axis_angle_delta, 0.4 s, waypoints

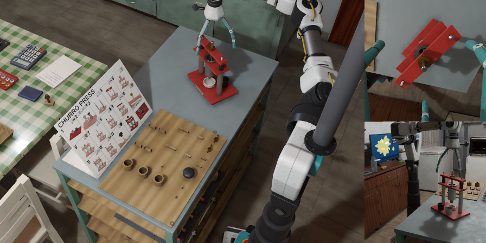R 555 -491 278, -1 0 -100, -27 -96 1, 175, tips 0 -96 200, 83 48 200, -83 48 199. Base. Camera -22 767 1461, 31 -54 -78, -87 -50 0

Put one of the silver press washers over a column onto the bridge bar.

position: -1.6 4.5 2.2; rotation: 0.31 0.43 0.85 2.4; gripper: 15.0; thumb: 0.0 1.6 0.0; index: -1.4 -0.8 0.0; middle: 1.4 -0.8 0.0
base: 0.0 0.0 0.0
